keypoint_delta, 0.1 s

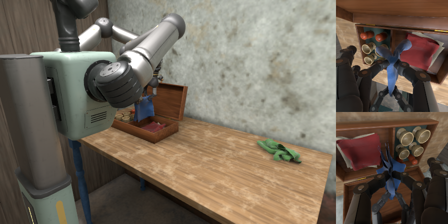R -190 328 1169, 1 89 46, -79 -28 55, 0, tips 0 -11 144, 23 78 145, 0 6 144, -23 77 145. L -127 325 1245, -25 95 18, 71 30 -63, 0, tips 0 10 143, 23 -78 145, 0 -6 145, -23 -78 145. Base. Camera 520, -1 32 95, 100 2 0

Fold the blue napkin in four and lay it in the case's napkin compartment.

R502508501489494512488492510t500519491i500500500m500475485r500500500 L501508500491495513492493512t500483491i500500500m500526485r500500499 B500500500
